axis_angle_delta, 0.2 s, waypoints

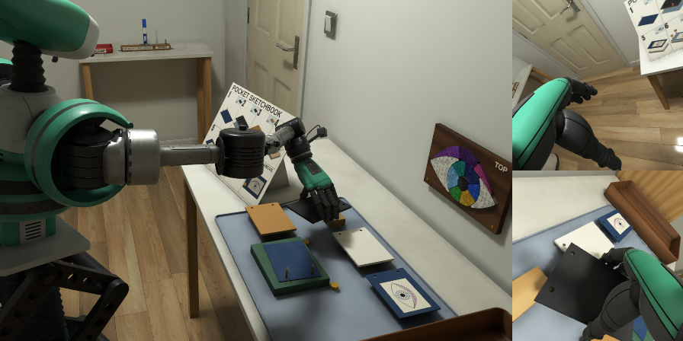R 623 -338 92, 4 -3 -100, -16 -99 2, 96, tips 4 -8 122, 23 105 122, 4 105 122, -15 105 119, -29 104 101. L 383 457 387, 0 0 -100, -100 0 0, 96, tips 15 12 123, 21 -106 124, 4 -106 125, -13 -107 122, -28 -104 102. Base. Camera -329 -978 771, 66 60 -45, 69 -72 3

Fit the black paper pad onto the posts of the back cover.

right position: -3.3 -0.7 -0.1; rotation: 0.02 0.02 -1.00 25.0; gripper: 8.3; thumb: 0.0 1.2 0.2; index: -0.1 -0.6 0.1; middle: 0.0 -0.1 0.0; ring: 0.1 -0.5 0.1; little: 0.0 0.0 0.0
base: 0.0 0.0 0.0
